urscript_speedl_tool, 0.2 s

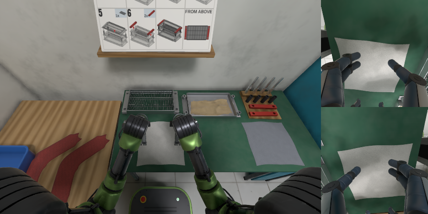R 91 691 306, 1 100 -2, 0 -2 -100, 63, tips 0 -41 146, 12 39 146, -12 40 147. L -86 690 306, 0 100 -1, 0 1 100, 63, tips 0 40 146, 12 -40 147, -12 -40 146. Base. Head 0 55. Camera 1573, 0 82 57, 100 0 0

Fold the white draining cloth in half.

speedl(in_tool([0.006, 0.000, 0.001, 0.00, 0.00, 0.00]), a=5) # right
rq_move(127) # right
set_thumb([0.000, 0.000, 0.000]) # right
set_index([0.000, 0.000, 0.000]) # right
set_middle([0.000, 0.000, 0.000]) # right
speedl(in_tool([-0.006, 0.000, -0.001, 0.00, 0.00, 0.00]), a=5) # left
rq_move(127) # left
set_thumb([0.000, 0.000, 0.000]) # left
set_index([0.000, 0.000, 0.000]) # left
set_middle([0.000, 0.000, 0.000]) # left
set_base([0.000, 0.002, 0.00])
set_head([0.00, 0.00])
